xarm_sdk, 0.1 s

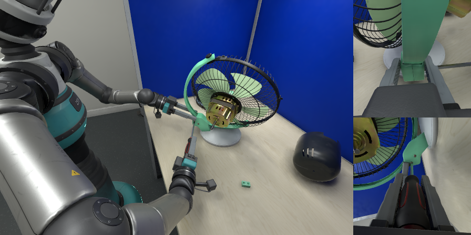R 428 -111 76, 50 86 -6, -29 11 -95, 30. L 496 38 90, 83 -43 -35, -46 -89 0, 38. Camera 256 -515 507, 22 78 -58, 95 -30 -3
right.set_servo_cartesian([428.0, -111.2, 75.5, -93.4, 17.7, -31.1])
right.set_gripper_position(315)
left.set_servo_cartesian([495.9, 38.1, 90.2, -179.2, -69.5, -28.0])
left.set_gripper_position(407)

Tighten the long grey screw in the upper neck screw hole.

right.set_servo_cartesian([427.0, -112.4, 77.9, -92.5, 11.0, -30.6])
right.set_gripper_position(0)
left.set_servo_cartesian([493.5, 34.6, 90.1, -180.0, -69.8, -27.6])
left.set_gripper_position(276)
